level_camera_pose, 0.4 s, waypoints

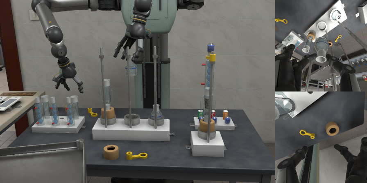R -348 467 1524, 17 94 29, -86 0 52, 73, tips 0 -46 145, 23 102 129, 0 45 147, -23 102 129. L -36 254 1272, -25 94 -22, 66 0 -75, 20, tips 0 20 144, 23 -78 145, 0 -18 146, -23 -77 145. Base. Camera 611, -1 31 95, 100 3 0
R413617631517594529414500552073t500500500i500500500m500500500r500500500 L491564568475594478566500425020t500500500i500500500m500500500r500500500 B500500500

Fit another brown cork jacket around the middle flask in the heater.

R403636641511594532406500534074i500500501 L491604568473594478563500422005t500492497m500512496r500499500
